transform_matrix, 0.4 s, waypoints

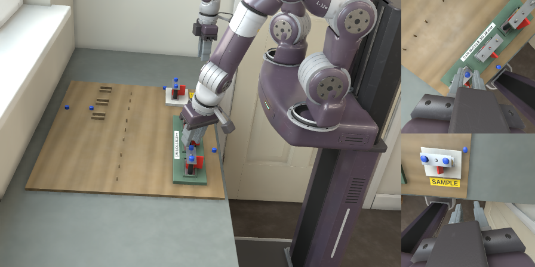R 299 -365 142, 0 1 -100, 27 -96 -1, 28. L 353 128 99, 16 -27 -95, -85 -53 1, 24. Base. Camera 448 1184 759, -9 -85 -52, -99 5 11
right matrix: 0.963 0.268 0.002 0.299 0.268 -0.963 0.012 -0.365 0.005 -0.011 -1.000 0.142; gripper: 0.028
left matrix: 0.506 -0.847 0.160 0.353 -0.805 -0.531 -0.265 0.128 0.310 0.005 -0.951 0.099; gripper: 0.024
base: 0.000 0.000 0.000

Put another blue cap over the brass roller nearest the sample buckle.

right matrix: 0.958 -0.275 0.084 0.357 -0.274 -0.961 -0.019 -0.354 0.087 -0.005 -0.996 0.127
left matrix: 0.721 -0.680 0.133 0.330 -0.667 -0.734 -0.130 0.219 0.186 0.005 -0.983 0.125
